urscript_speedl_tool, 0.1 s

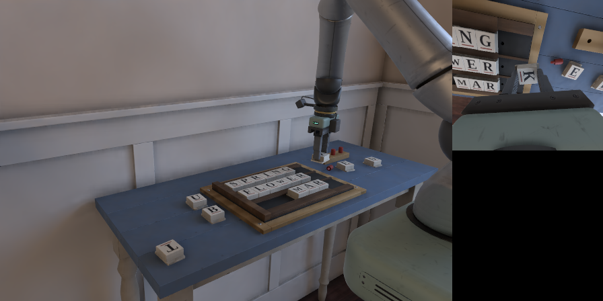R 297 331 989, -1 100 0, 65 0 76, 39. Base. Camera 1212, 0 31 95, 100 -1 0

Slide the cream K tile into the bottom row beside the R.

speedl(in_tool([-0.074, -0.117, 0.012, -0.03, -0.03, -1.99]), a=5)
rq_move(186)
set_base([0.000, 0.000, 0.00])
